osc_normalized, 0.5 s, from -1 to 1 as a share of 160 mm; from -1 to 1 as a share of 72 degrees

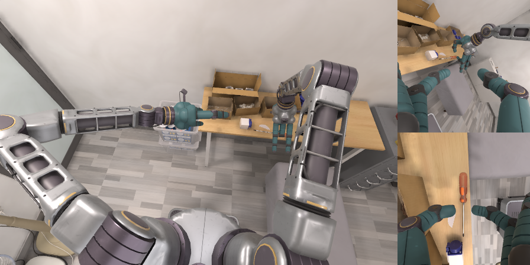R 775 -416 83, -2 -21 -98, -100 6 0, 39, tips 0 -35 208, 37 161 210, 0 32 210, -37 163 208. L 635 -13 346, 35 -88 -33, -43 -47 77, 76, tips 0 54 232, 37 -164 206, 0 -51 235, -37 -164 206. Camera 45 9 1167, 51 6 -86, 12 -99 0

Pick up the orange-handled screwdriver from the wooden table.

[0.000, -0.018, -0.090, 0.000, 0.000, 0.000, 0.62, 0.000, 0.000, 0.000, 0.000, 0.000, 0.000, 0.000, 0.000, 0.000, 0.000, 0.000, 0.000, 0.000, 0.000, 0.000, 0.000, 0.000, 0.000, 0.25, 0.000, 0.000, 0.000, 0.000, 0.000, 0.000, 0.000, 0.000, 0.000, 0.000, 0.000, 0.000]
